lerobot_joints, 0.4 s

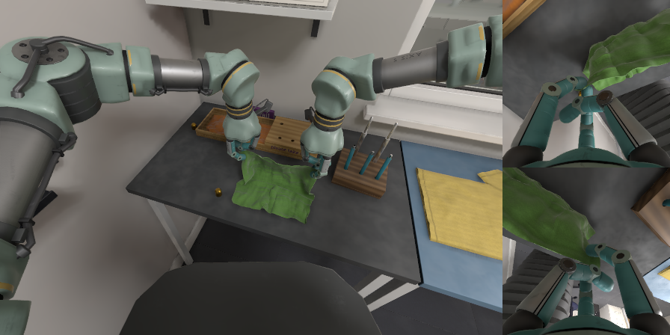R joints 116 29 -127 103 -92 75 -30, 494 -168 128, -1 0 -100, -34 -94 0, 14, tips 0 28 101, 8 3 145, -8 3 146. L joints 102 12 -107 82 -106 86 -66, 559 10 129, 10 -5 -99, -34 -94 2, 14, tips 0 -28 103, 8 -3 146, -8 -3 146. Torso joints 292. Base. Head -1 47. Camera 106 -2 566, 68 -1 -74, -1 -100 0
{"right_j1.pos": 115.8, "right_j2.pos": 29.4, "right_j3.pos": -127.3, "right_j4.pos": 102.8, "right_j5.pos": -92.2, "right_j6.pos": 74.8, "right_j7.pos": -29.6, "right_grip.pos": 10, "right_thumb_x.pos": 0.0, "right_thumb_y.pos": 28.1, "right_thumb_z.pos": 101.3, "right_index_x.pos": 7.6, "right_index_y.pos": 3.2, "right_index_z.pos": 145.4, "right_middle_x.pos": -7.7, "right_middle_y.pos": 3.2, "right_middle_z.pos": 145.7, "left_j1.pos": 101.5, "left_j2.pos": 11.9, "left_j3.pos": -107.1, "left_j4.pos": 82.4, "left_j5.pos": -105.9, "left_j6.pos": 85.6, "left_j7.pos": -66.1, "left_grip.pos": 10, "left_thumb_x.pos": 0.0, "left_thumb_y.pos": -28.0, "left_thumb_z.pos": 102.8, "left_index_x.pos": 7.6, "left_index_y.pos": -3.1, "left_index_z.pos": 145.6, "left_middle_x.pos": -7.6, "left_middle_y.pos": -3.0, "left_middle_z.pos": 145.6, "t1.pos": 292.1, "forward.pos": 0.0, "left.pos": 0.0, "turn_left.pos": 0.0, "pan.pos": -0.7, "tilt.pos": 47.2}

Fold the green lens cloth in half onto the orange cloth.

{"right_j1.pos": 109.5, "right_j2.pos": 28.0, "right_j3.pos": -128.2, "right_j4.pos": 93.0, "right_j5.pos": -92.5, "right_j6.pos": 72.7, "right_j7.pos": -35.6, "right_grip.pos": 0, "right_thumb_x.pos": 0.0, "right_thumb_y.pos": 28.1, "right_thumb_z.pos": 102.3, "right_index_x.pos": 4.1, "right_index_y.pos": 2.4, "right_index_z.pos": 144.0, "right_middle_x.pos": -3.5, "right_middle_y.pos": 2.5, "right_middle_z.pos": 143.9, "left_j1.pos": 95.9, "left_j2.pos": 8.2, "left_j3.pos": -107.5, "left_j4.pos": 72.0, "left_j5.pos": -107.5, "left_j6.pos": 80.4, "left_j7.pos": -69.2, "left_grip.pos": 0, "left_thumb_x.pos": 0.0, "left_thumb_y.pos": -28.0, "left_thumb_z.pos": 100.8, "left_index_x.pos": 3.5, "left_index_y.pos": -2.5, "left_index_z.pos": 143.8, "left_middle_x.pos": -3.4, "left_middle_y.pos": -2.2, "left_middle_z.pos": 143.8, "t1.pos": 292.1, "forward.pos": 0.0, "left.pos": 0.0, "turn_left.pos": 0.0, "pan.pos": -0.7, "tilt.pos": 47.2}
